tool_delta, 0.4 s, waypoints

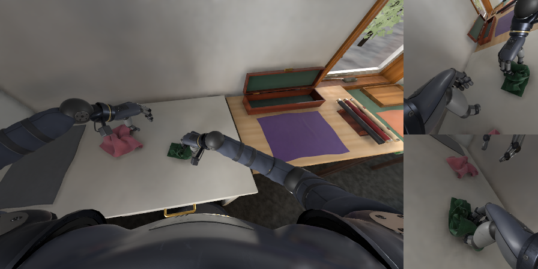R -64 612 310, -10 99 6, -82 -11 56, 32, tips 15 25 125, 21 73 125, 4 72 126, -13 63 122, -28 63 109. L -250 461 354, 12 98 13, -69 18 -70, 50, tips 15 -14 124, 21 -79 125, 4 -79 125, -12 -79 122, -28 -82 109. Base. Head 0 57. Camera 1437, 0 84 55, 100 0 0

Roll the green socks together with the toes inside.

R500501505502500500478t500508500i500492500m501492500r500490500l500492500 L500500500500500500499t500500500i499500500m500500500l500500500
